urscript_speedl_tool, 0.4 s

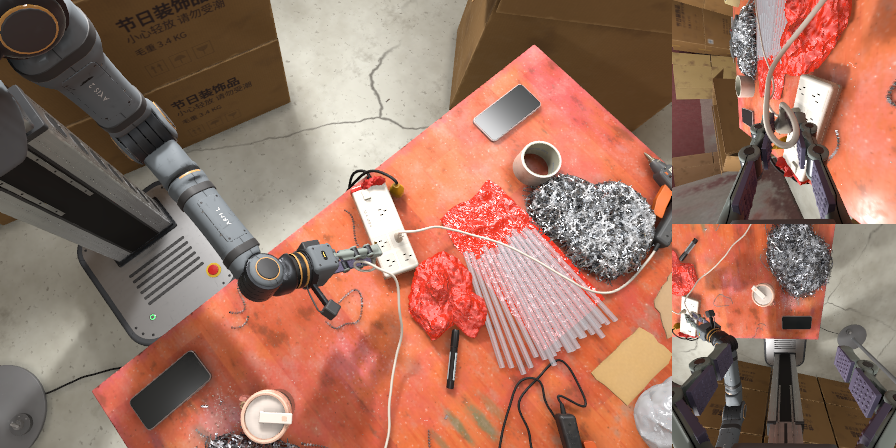R -183 444 -154, 0 100 0, -77 0 -63, 106. L 52 892 185, 82 51 27, -41 84 -35, 21. Camera 1012, -1 96 27, 100 1 0

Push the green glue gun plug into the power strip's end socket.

speedl(in_tool([0.000, 0.000, 0.000, 0.00, 0.00, 0.00]), a=5) # right
rq_move(0) # right
speedl(in_tool([0.018, -0.015, 0.060, 0.01, -0.07, -1.36]), a=5) # left
rq_move(227) # left
